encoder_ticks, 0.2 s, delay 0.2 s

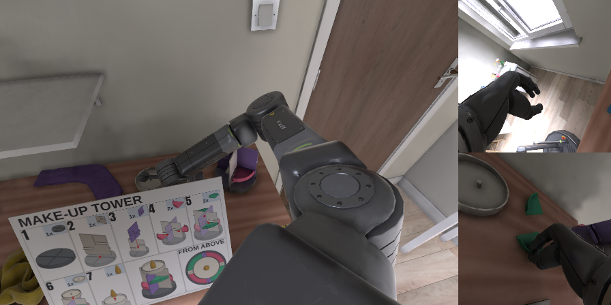R joints 68 50 -104 99 44 -83 118, 418 -326 20, -18 3 -98, 53 -84 -12, 0, tips 15 37 124, 23 51 125, 6 52 125, -10 40 63, -21 39 56. L joints 133 31 -137 68 101 -115 120, 481 393 453, -13 2 -99, 30 -95 -5, 21, tips 15 -29 125, 24 -65 125, 6 -65 125, -10 -40 66, -21 -39 59. Torso joints 361. Base. Head -52 45. Camera 45 -64 675, 43 -56 -71, -79 -61 1
2822,2614,868,3169,2552,1107,3394,0,15,37,124,23,51,125,6,52,125,-10,40,63,-21,39,56,3566,2399,487,2825,3202,740,3419,21,15,-29,125,24,-65,125,6,-65,125,-10,-40,66,-21,-39,59,361,0,0,2048,1455,2563

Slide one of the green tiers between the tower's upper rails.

2824,2616,869,3173,2554,1103,3393,0,16,50,120,21,45,123,5,45,122,-10,40,59,-21,40,54,3566,2399,487,2826,3202,740,3419,22,15,-28,124,24,-66,125,6,-66,126,-10,-40,66,-21,-39,59,361,0,0,2048,1455,2563
